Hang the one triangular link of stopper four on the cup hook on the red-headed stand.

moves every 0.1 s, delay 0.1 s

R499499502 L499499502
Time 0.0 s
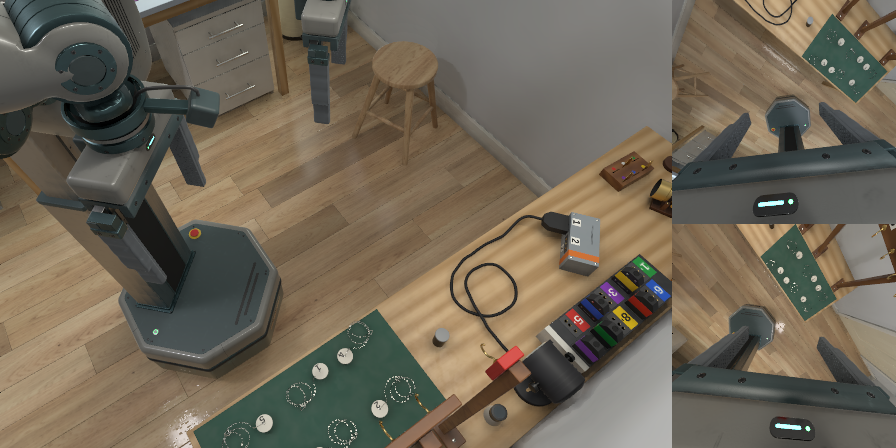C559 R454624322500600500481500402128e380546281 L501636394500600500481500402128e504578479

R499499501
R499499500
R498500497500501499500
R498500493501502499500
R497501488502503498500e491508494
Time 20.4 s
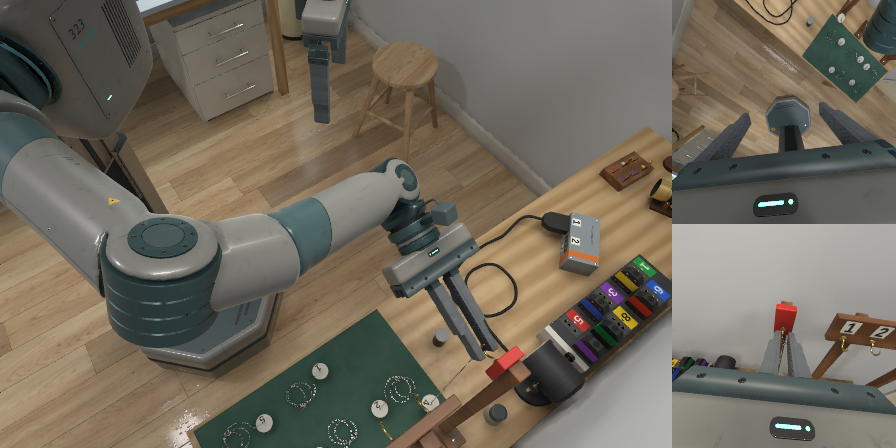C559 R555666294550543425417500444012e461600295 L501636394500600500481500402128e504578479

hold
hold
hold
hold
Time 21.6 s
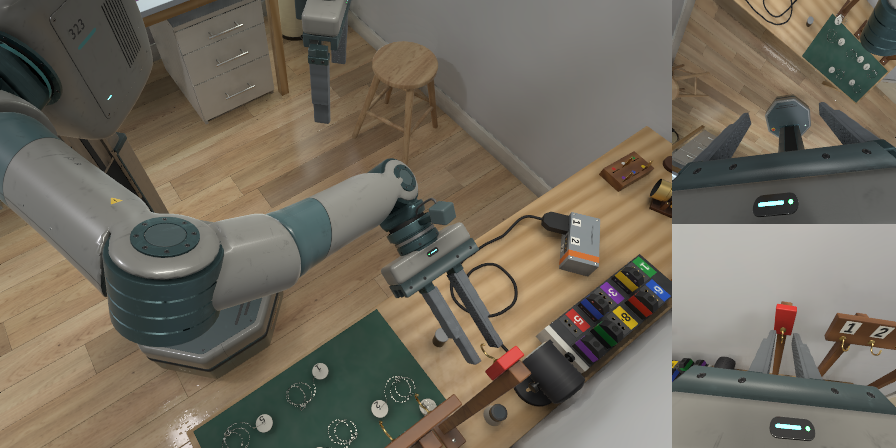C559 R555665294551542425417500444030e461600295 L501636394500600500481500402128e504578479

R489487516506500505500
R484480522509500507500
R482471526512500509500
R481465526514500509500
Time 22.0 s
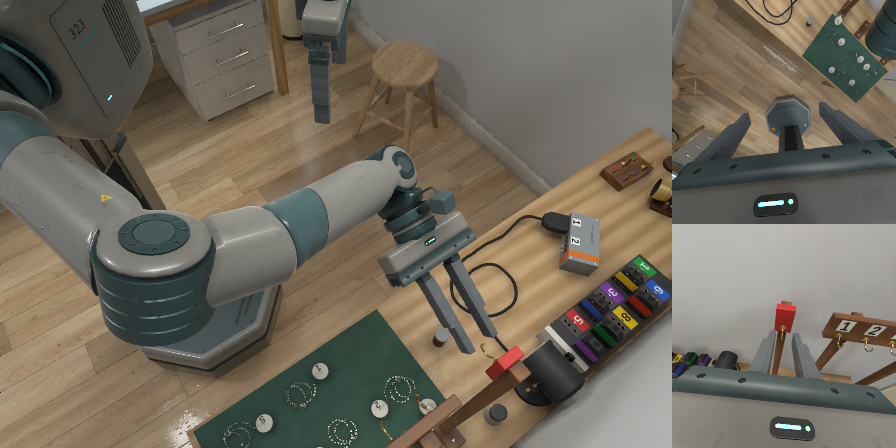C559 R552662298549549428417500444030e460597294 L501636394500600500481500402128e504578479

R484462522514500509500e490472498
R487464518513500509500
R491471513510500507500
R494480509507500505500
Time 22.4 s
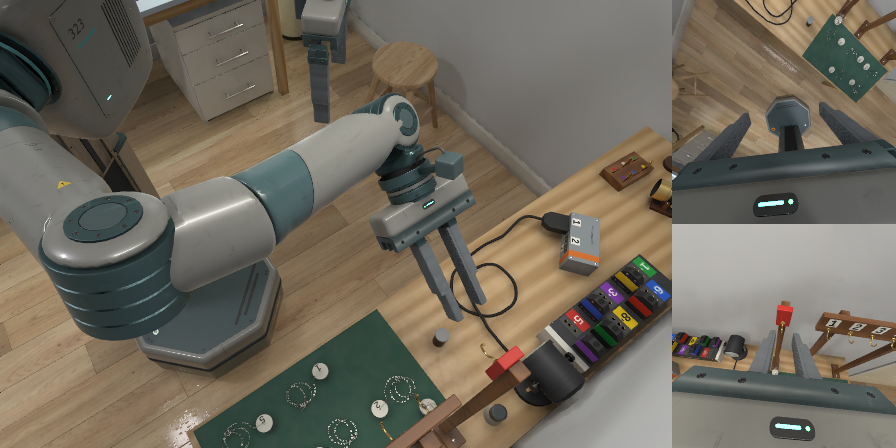C559 R547650305543565437417500444030e456587293 L501636394500600500481500402128e504578479

R496489505504501503500
hold
hold
hold
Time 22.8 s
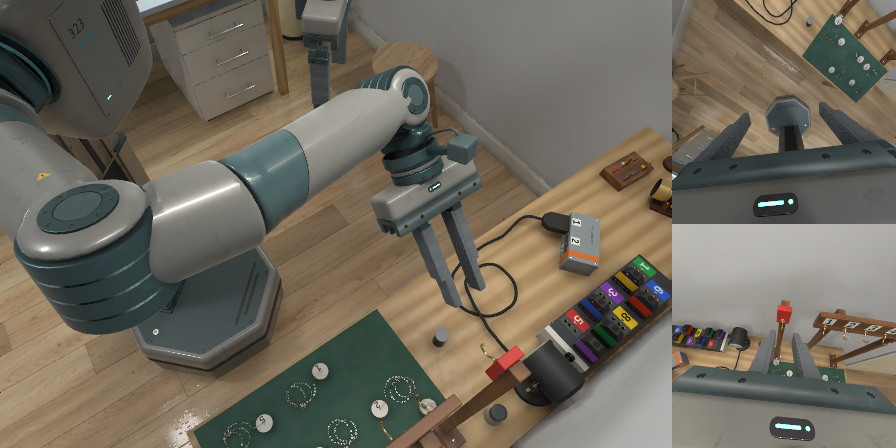C559 R546645307539571441417500445030e455584293 L501636394500600500481500402128e504578479

hold
hold
hold
hold
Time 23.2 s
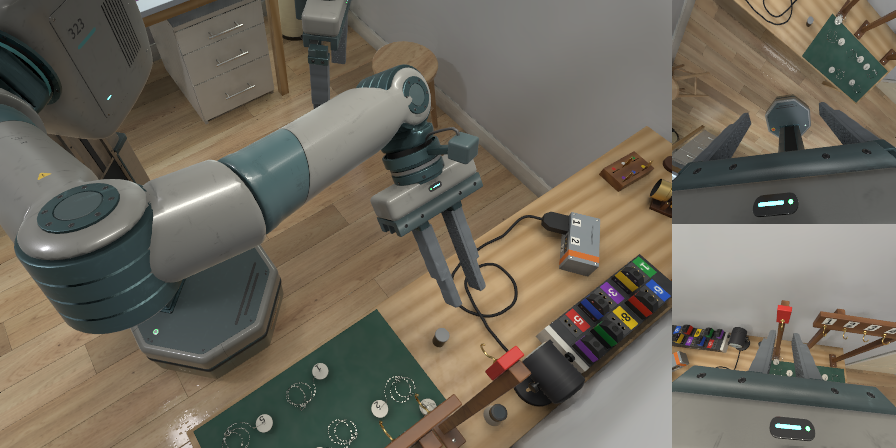C559 R545645307539571441417500445030e455584293 L501636394500600500481500402128e504578479

hold
hold
hold
hold
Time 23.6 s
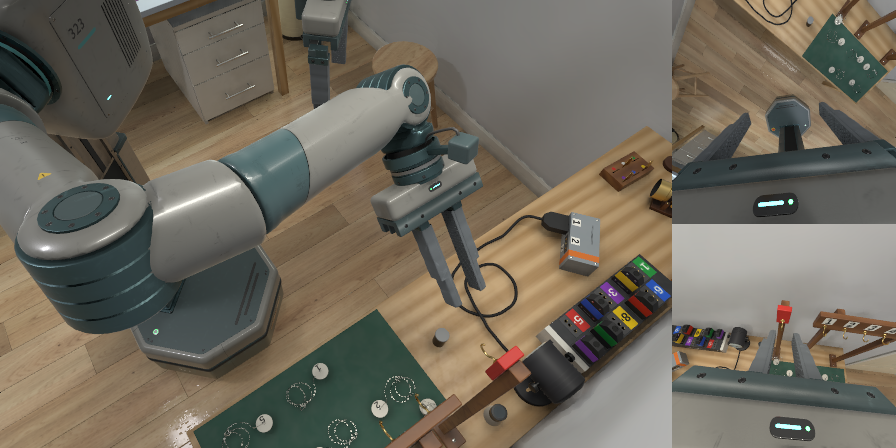C559 R546645307539571441417500445030e455584293 L501636394500600500481500402128e504578479

hold
hold
hold
hold
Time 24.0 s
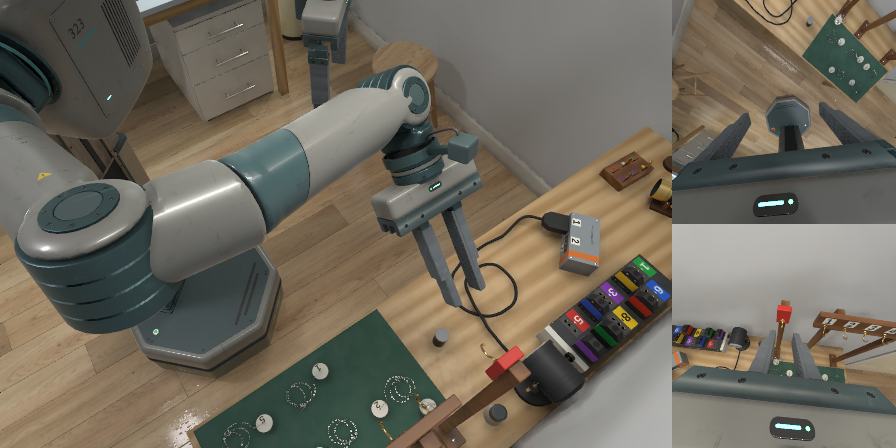C559 R545645307539571441417500445030e455584293 L501636394500600500481500402128e504578479

hold
R499504501
R499511501501500501500
R499524502503500502500
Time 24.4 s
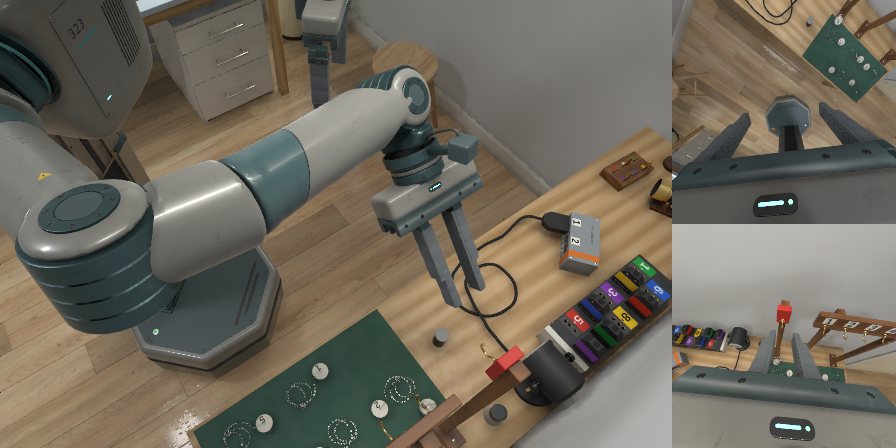C559 R546646307539571441417500445030e455584293 L501636394500600500481500402128e504578479

R499536502505500503500
R499550502507500504500
R499559502508500505500
R499564502508500506500
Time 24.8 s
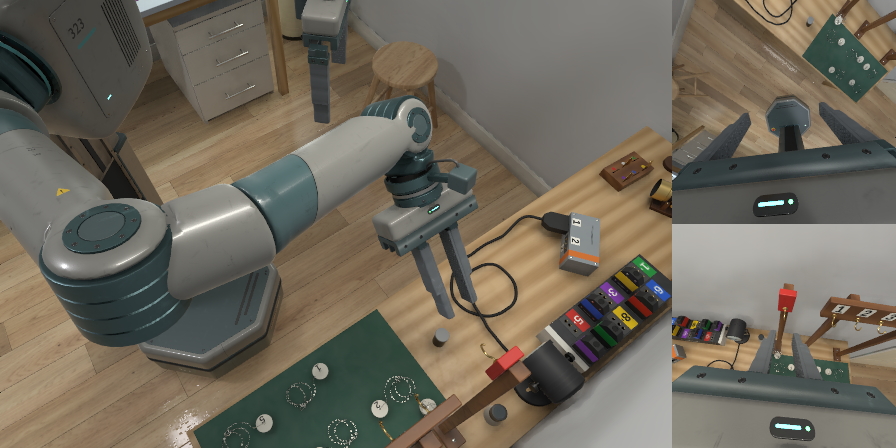C559 R546660308536576446417500445030e456590292 L501636394500600500481500402128e504578479

R499565502508499506500
R500565501508499506500
R500564500509499505500
R501564499509500505500e507533504
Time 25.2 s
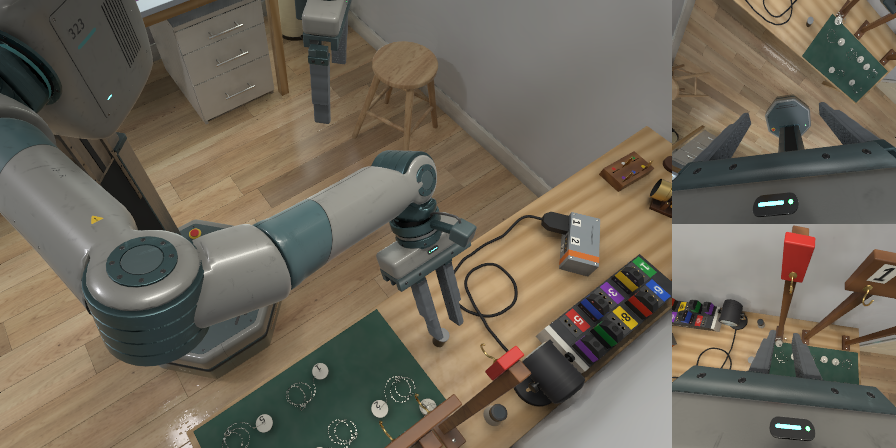C559 R546683308531583454417499444030e458602291 L501636394500600500481500402128e504578479

R501564498509500505500e507534505
R502564498508500505500
R502564497508500505500
R503564496508500505500
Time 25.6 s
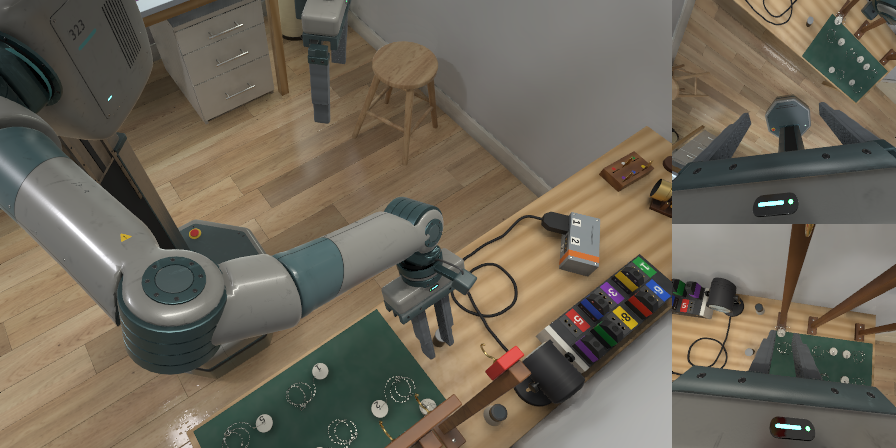C559 R547705307525589463417500445030e460613292 L501636394500600500481500402128e503578479

R504564495508500505500
R505562494
R506562492503499501500
R507561491
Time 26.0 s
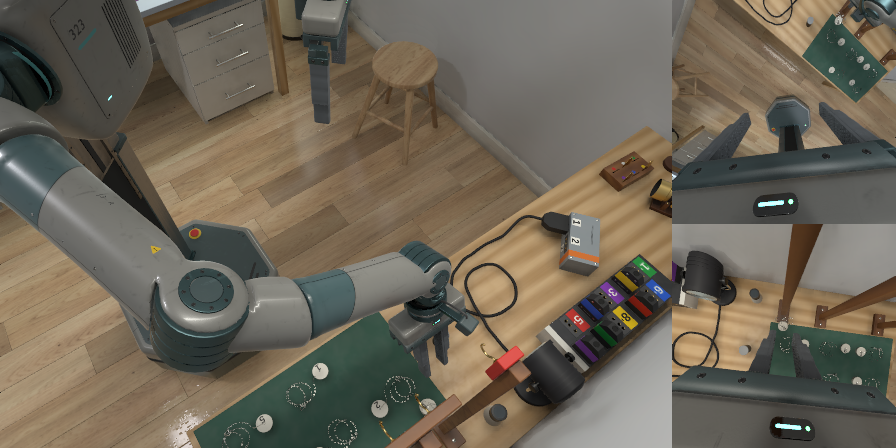C559 R548728304519593470416500445030e462627296 L501636394500600500481500402128e503578479

R507560490
R507554491
R506546491
R505533493
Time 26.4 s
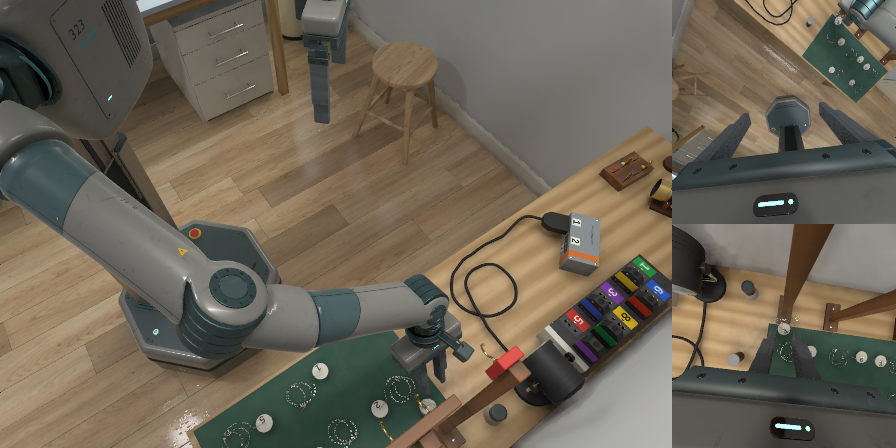C559 R551749301519594471417500444030e465642303 L501636394500600500481500402128e503578479

R503522496
R501510498
hold
hold
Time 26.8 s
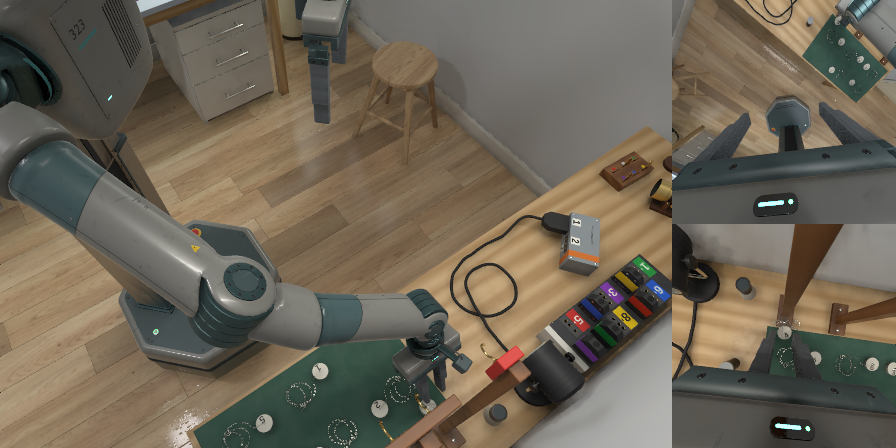C559 R552757299520594471417500444030e466649309 L501636394500600500481500402128e503578479

hold
L499500501
R498503501e503507507 L499504501e501507499
R498511501e503515507 L499512501e501515499
R498521501e503525509 L498522501e501523499
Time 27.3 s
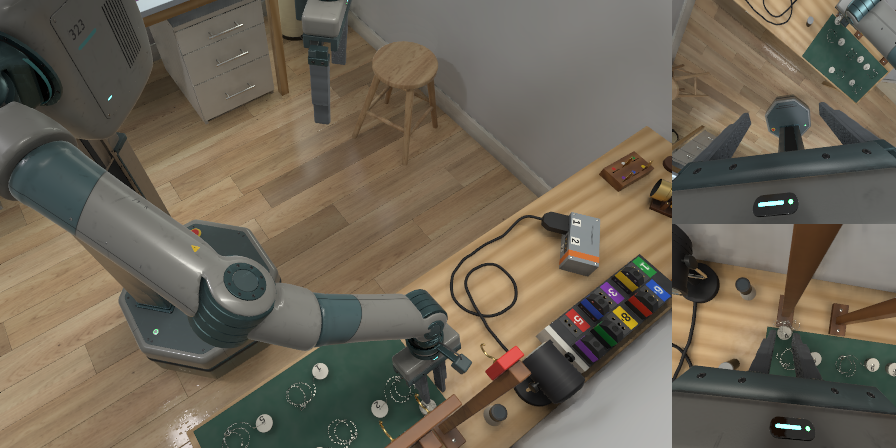C559 R552757299520593471417500444030e466650309 L501637394500600500481500402128e504579479

R499527501e503531510 L499528501e502528500
R499526501e503529509 L499527501e501527500
R499522501e503526506 L499523501e501525500
R499520501e502525505 L498521502e500525500
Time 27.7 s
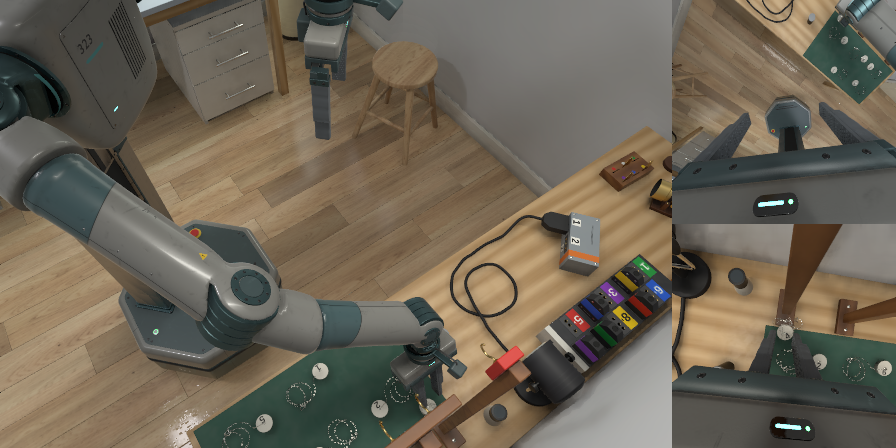C559 R552767299520594471417500444030e466658310 L501646394500600500481500402128e504586479

R499519501e502526504 L498520502e500525500
R499516502e502524502 L498517502e499524499
R499509502e502516501 L499510501
hold
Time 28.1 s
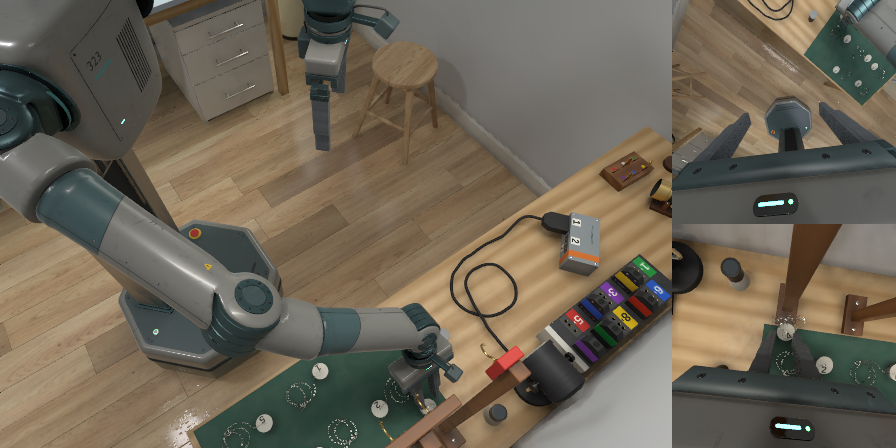C559 R552774299520593471417500444030e466665310 L501653394500600500481500402128e504594479

R498498500
hold
hold
hold
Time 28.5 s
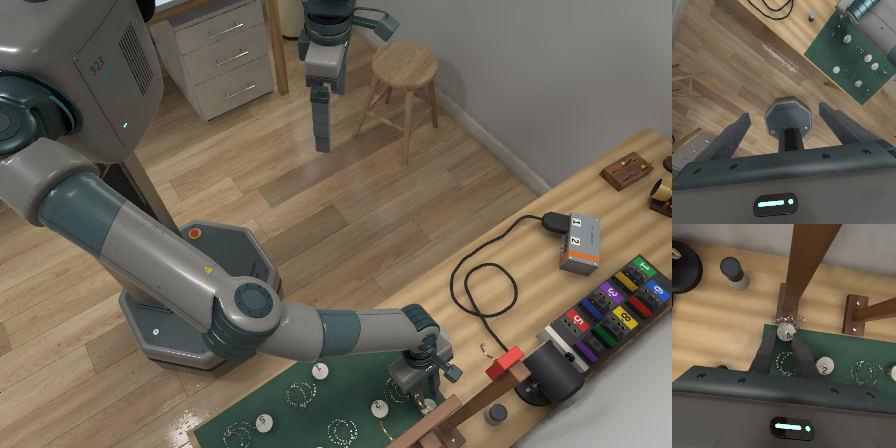C559 R552774299520593471417500444030e466666309 L501654394500600500481500402128e504596479

R498500498500500500493
R496500494500500500486
R493500486499500500500
R490500479499500499484
R489500475
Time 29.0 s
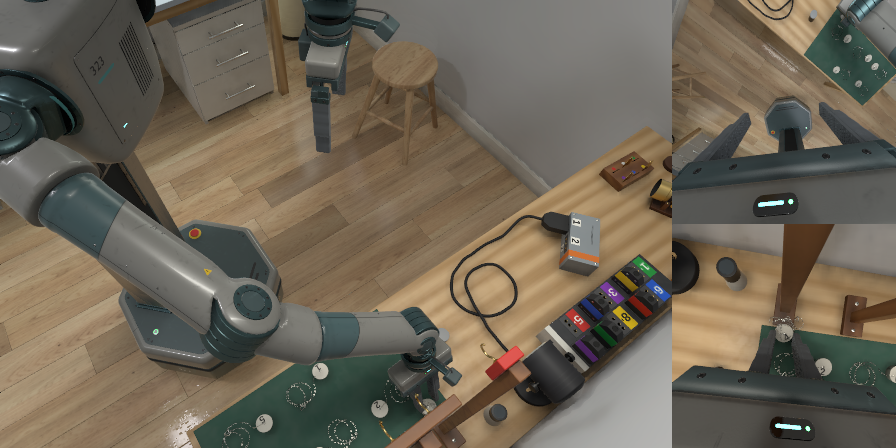C559 R552775296520593471417500444030e465666308 L501654394500600500481500402128e504596479

R489501475499500499500
R491500479
R494500486
R496499493
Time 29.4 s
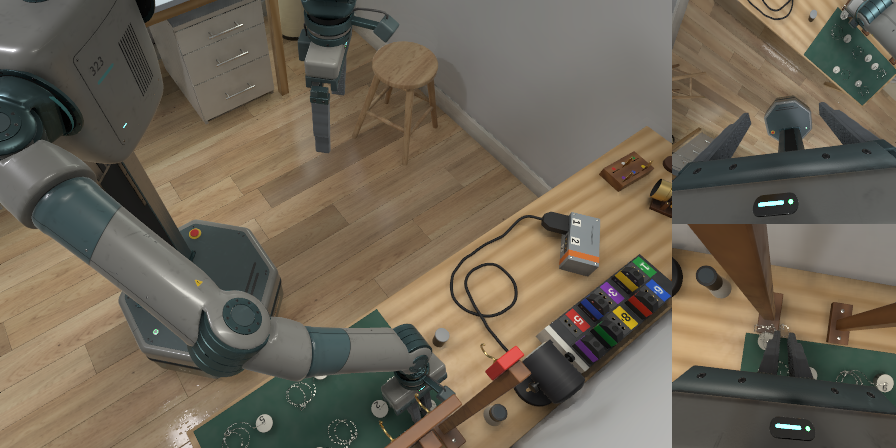C559 R548775288521593469417500444014e462666303 L501654394500600500481500402128e504596479

hold
hold
R499498501
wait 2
R501503499
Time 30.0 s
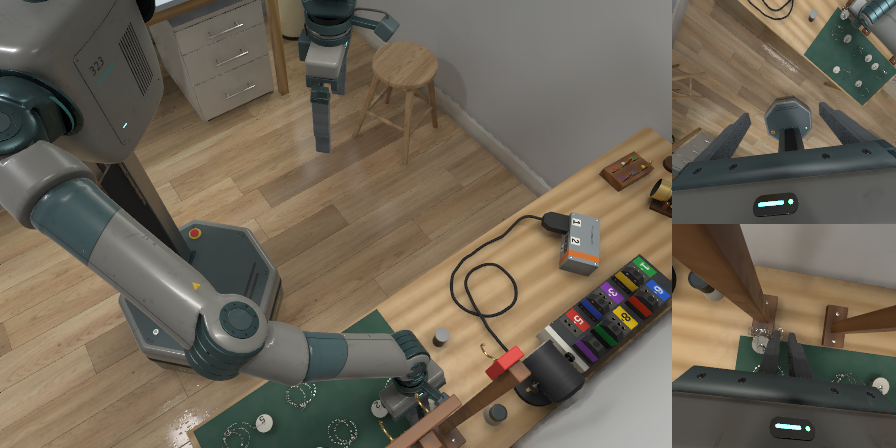C559 R547776286521593469417500444014e461666302 L501654394500600500481500402128e504596479

R503507497
R504512495
R503513495
R501513497
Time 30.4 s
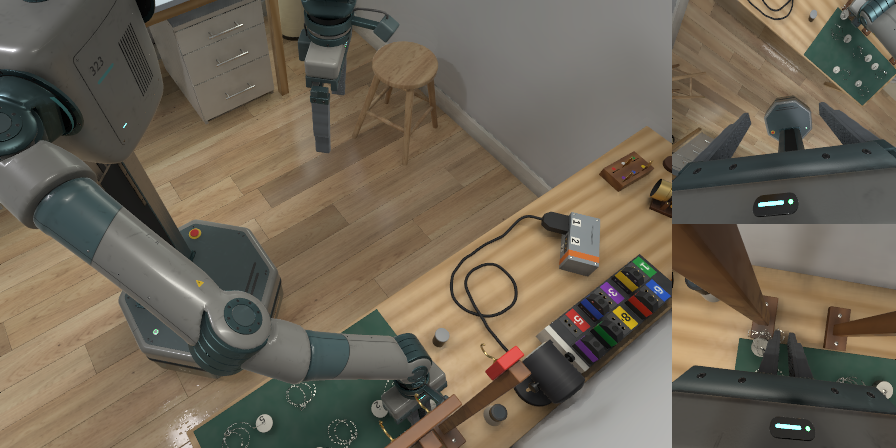C559 R549778285521593469417500444014e462669305 L501654394500600500481500402128e504596479

R500509499
hold
hold
hold
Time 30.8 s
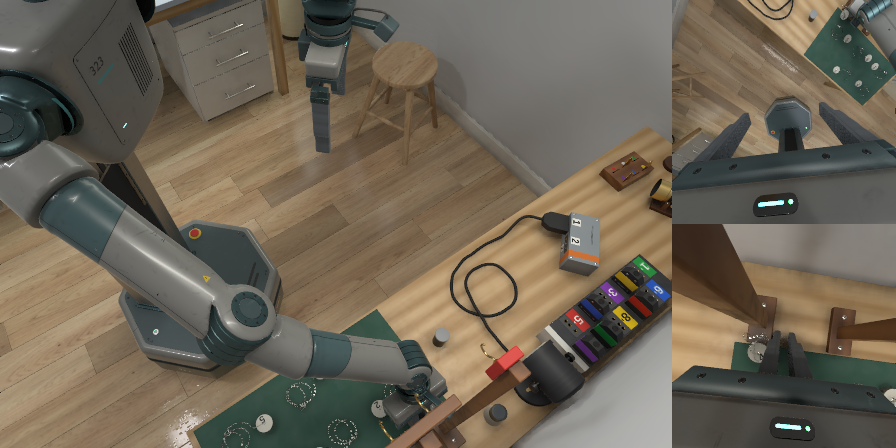C559 R549782283521593469417500444014e463673309 L501654394500600500481500402128e504596479

R500498501500500500496
hold
R499498501500500500497
R498498501
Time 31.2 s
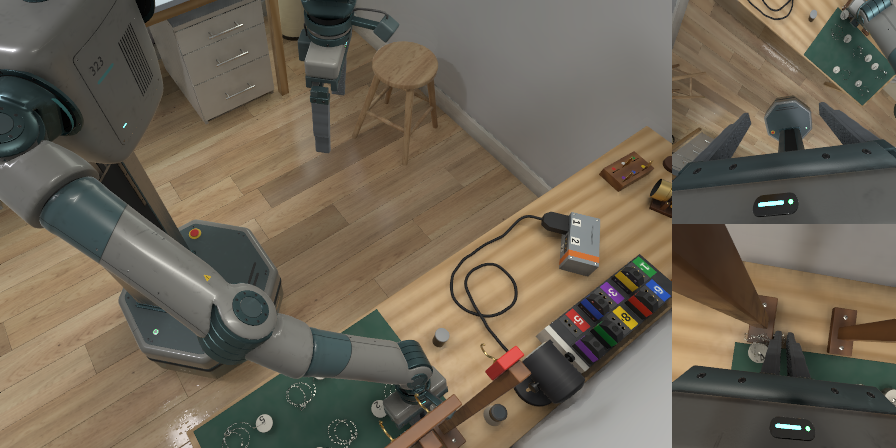C559 R550782283520593470417500444010e463673309 L501654394500600500481500402128e504596479

R498498501499500500497
hold
hold
hold
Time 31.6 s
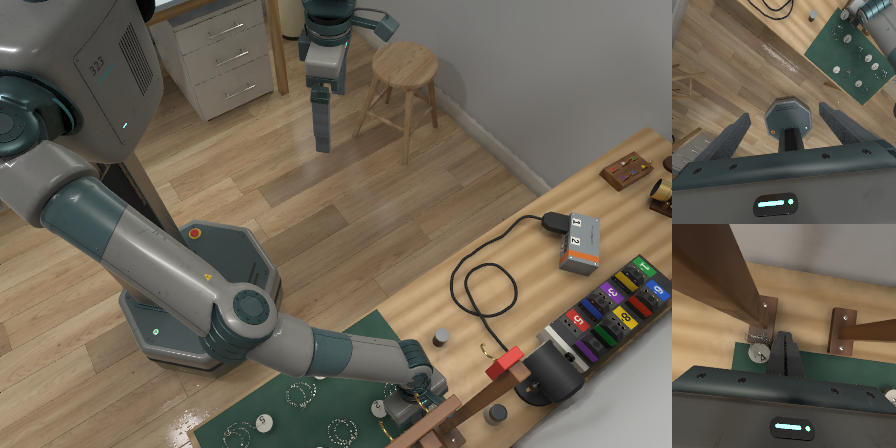C559 R550782284520593469417500444002e463673310 L501654394500600500481500402128e504596479

hold
R498498501500500499505
R497498501
hold
hold
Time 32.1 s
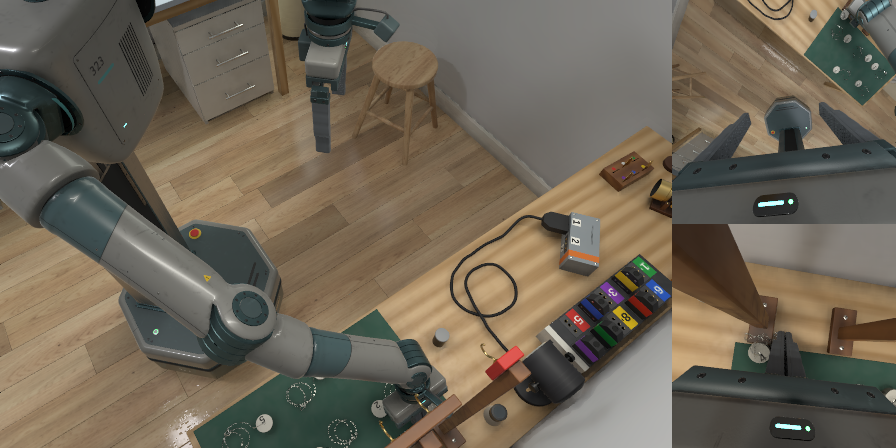C559 R549782283521593469417500444002e463673309 L501654394500600500481500402128e504596479

R498498501
hold
hold
hold
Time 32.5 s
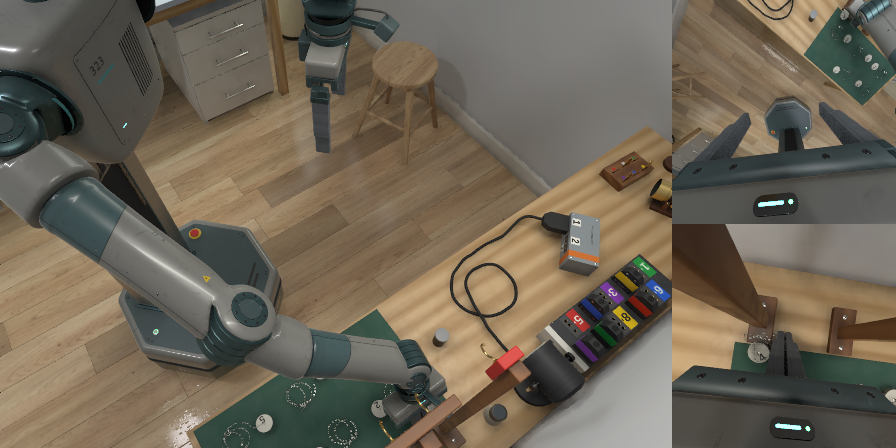C559 R549782283521593469417500444002e463673308 L501654394500600500481500402128e504596479

hold
hold
hold
R498494502
